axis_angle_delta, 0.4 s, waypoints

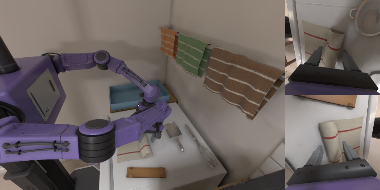R 533 -102 47, -34 0 -94, -94 -1 34, 64. L 533 48 47, -34 0 -94, 94 1 -34, 64. Base. Camera 430 -536 644, 16 81 -57, 98 -22 -2

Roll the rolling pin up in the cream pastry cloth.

right position: -0.4 0.0 -1.9; rotation: 0.04 -0.88 0.48 0.3
left position: -0.4 0.0 -1.9; rotation: 0.24 -0.95 0.19 0.1
base: 0.0 0.0 0.0
